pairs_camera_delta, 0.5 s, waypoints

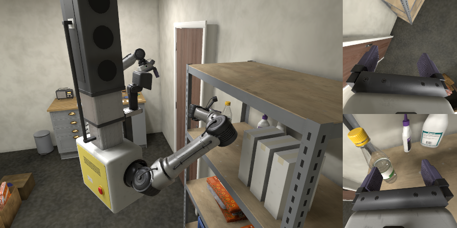R 291 20 1244, 94 19 29, 21 36 -91, 94. L -138 -235 1461, 41 88 24, -79 47 -38, 94. Base. Camera 631, -1 -93 -37

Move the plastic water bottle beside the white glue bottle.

R: position x=-22 y=+28 z=+79 rotation rx=+0.0 ry=-1.2 rz=+0.4 | L: position x=+0 y=+0 z=+0
